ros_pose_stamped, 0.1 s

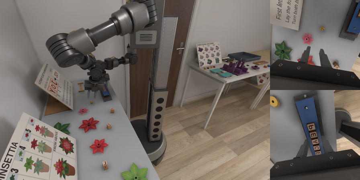R 352 -65 851, 0 0 -100, -96 -28 0, 43. L 404 168 924, 29 -8 -95, -92 -30 -26, 32. Base. Camera 194 921 1441, -10 -84 -54, -99 11 1
right_pose: {position: {x: 0.3516, y: -0.0654, z: 0.8506}, orientation: {x: -0.801, y: 0.599, z: -0.001, w: 0.002}}
right_gripper: {position: 0.0429}
left_pose: {position: {x: 0.4039, y: 0.1683, z: 0.9245}, orientation: {x: -0.792, y: 0.591, z: -0.143, w: 0.057}}
left_gripper: {position: 0.0317}
base: {forward: 0.0000, left: 0.0000, turn_left: 0.000}

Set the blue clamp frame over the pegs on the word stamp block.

right_pose: {position: {x: 0.3507, y: -0.0656, z: 0.8485}, orientation: {x: -0.801, y: 0.599, z: -0.001, w: 0.002}}
right_gripper: {position: 0.0330}
left_pose: {position: {x: 0.4038, y: 0.1683, z: 0.9245}, orientation: {x: -0.792, y: 0.591, z: -0.143, w: 0.057}}
